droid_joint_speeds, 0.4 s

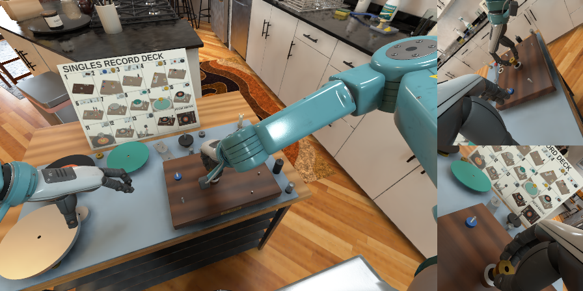R joints 99 36 -116 126 37 -69 97, 442 -104 102, 0 -1 -100, 98 18 0, 20, tips 16 29 124, 24 63 125, 6 66 125. L joints 109 63 -112 132 83 -41 5, 386 156 172, 1 0 -100, -42 91 0, 96, tips 15 12 123, 21 -106 124, 4 -106 125. Torso joints 305. Base. Head -18 49. Camera 144 -24 558, 63 -20 -75, -30 -95 0

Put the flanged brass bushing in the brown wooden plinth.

[0.03, -0.10, 0.03, -0.17, 0.33, 0.03, -0.18, 0.94, 0.000, 0.000, 0.000, 0.000, 0.000, 0.000, 0.000, 0.000, 0.000, 0.00, 0.00, 0.00, 0.00, 0.00, 0.00, 0.00, 0.00, 0.000, 0.000, 0.000, 0.000, 0.000, 0.000, 0.000, 0.000, 0.000, 0.000, 0.000, 0.000, 0.000, 0.00, 0.00]
